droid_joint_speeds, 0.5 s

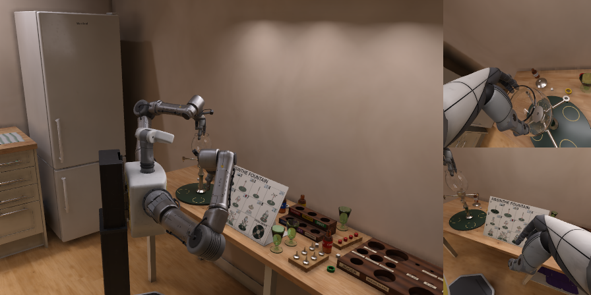R joints 35 90 21 127 -56 84 -132, 304 -229 1122, -17 41 -90, 93 37 0, 22, tips 14 24 134, 16 78 135, 7 47 79, -11 43 71. L joints -6 131 49 124 113 -111 115, 412 379 1177, 0 -1 -100, -38 -92 1, 83, tips 10 -1 134, 26 -100 135, 7 -100 135, -11 -43 71. Torso joints 551. Base. Camera -147 -1698 1782, 30 91 -30, 95 -30 3

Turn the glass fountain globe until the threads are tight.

[0.00, 0.00, 0.00, 0.00, 0.00, 0.00, 0.00, 0.79, 0.000, 0.000, 0.000, 0.000, 0.000, 0.000, 0.000, 0.000, 0.000, 0.000, 0.000, 0.000, 0.25, -0.40, -0.04, 0.15, -0.20, 0.36, -1.07, 0.38, -0.001, -0.022, 0.002, -0.002, 0.010, 0.002, 0.000, 0.008, 0.000, 0.000, 0.001, -0.006, 0.001, 0.000, 0.000, 0.000]
